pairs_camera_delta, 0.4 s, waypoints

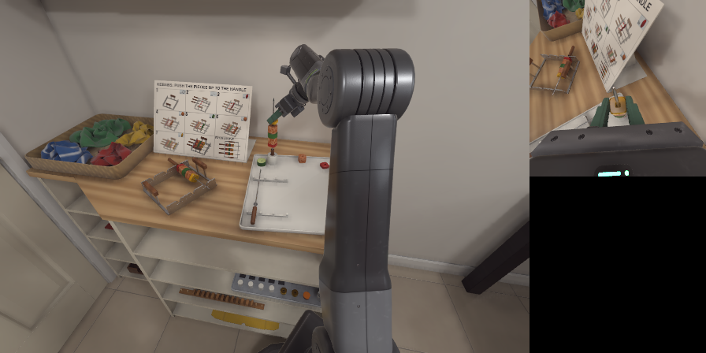R 31 -208 812, -58 36 73, 51 -54 67, 29. Base. Head 40 39. Camera 673, 0 -78 -63

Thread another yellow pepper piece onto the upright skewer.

position x=+0 y=+7 z=+5 rotation rx=+0.0 ry=+0.1 rz=+0.0 grip=+16 | base forward=+0 left=+0 turn_left=+0.0 | head pan=-0.1 tilt=+0.0
